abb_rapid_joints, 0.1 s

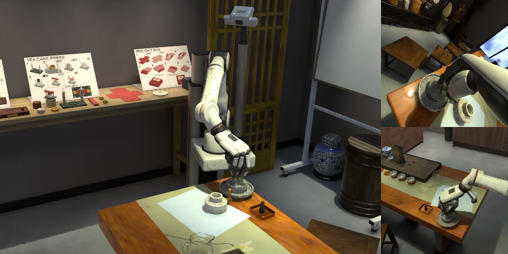R joints 23 12 102 27 67 -111, 616 -78 90, 6 3 -100, 69 72 6, 2, tips 21 54 176, 34 75 178, 8 79 178, -15 61 79, -31 59 72. Torso joints 272. Camera 2177 -654 926, -91 21 -36, 22 97 2
MoveAbsJ [22.8,12.2,102.4,27.3,66.9,-110.7], vmax, fine, tool0;
g_MoveTo 2.2;
Set_thumb [20.8,53.6,176.4];
Set_index [34.0,75.1,177.9];
Set_middle [8.3,79.0,177.8];
Set_ring [-14.6,61.5,79.2];
Set_little [-31.1,59.1,72.1];
Set_torso [272.2];

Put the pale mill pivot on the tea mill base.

MoveAbsJ [22.8,12.4,102.6,27.5,66.5,-110.8], vmax, fine, tool0;
g_MoveTo 0.0;
Set_thumb [20.9,63.1,173.5];
Set_index [32.0,70.2,175.9];
Set_middle [8.2,73.1,174.9];
Set_ring [-14.9,61.9,78.6];
Set_little [-30.4,59.1,72.2];
